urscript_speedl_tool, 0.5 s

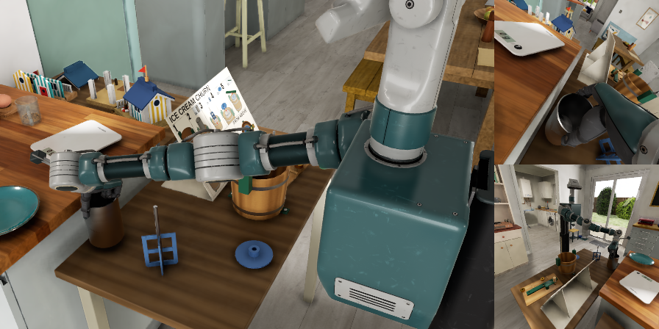R -358 754 931, -14 98 14, 43 -7 90, 86, tips 15 -2 125, 24 102 126, 6 96 125, -9 41 58, -21 41 52. Base. Camera 890, 1 56 83, 100 -2 0

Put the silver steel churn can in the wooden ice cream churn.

speedl(in_tool([-0.060, 0.091, -0.103, 0.01, 0.00, -0.06]), a=5)
rq_move(69)
set_thumb([0.000, 0.000, 0.000])
set_index([0.000, 0.000, 0.000])
set_middle([0.000, 0.000, 0.000])
set_ring([-0.001, 0.005, -0.005])
set_little([-0.001, 0.002, -0.003])
set_base([0.000, 0.000, 0.000])
